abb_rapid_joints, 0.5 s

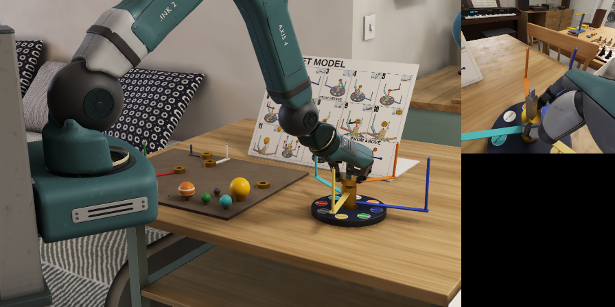R joints -8 42 118 -27 53, 626 112 903, 27 52 -81, 84 -53 -6, 15, tips 16 25 124, 16 66 126, 7 45 63. Torso joints 677. Base. Camera -169 -1032 1372, 40 87 -29, 91 -42 -3
MoveAbsJ [-7.6,41.5,118.3,-26.8,53.2], vmax, fine, tool0;
g_MoveTo 15.3;
Set_thumb [16.2,25.4,124.3];
Set_index [15.9,66.3,125.6];
Set_middle [6.7,44.9,62.7];
Set_torso [676.9];
Set_base [0.0,0.0,0.0];

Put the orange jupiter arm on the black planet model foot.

MoveAbsJ [-7.6,42.6,118.1,-27.7,53.2], vmax, fine, tool0;
g_MoveTo 13.1;
Set_thumb [16.2,24.1,124.3];
Set_index [16.0,67.2,125.6];
Set_middle [6.6,44.8,63.3];
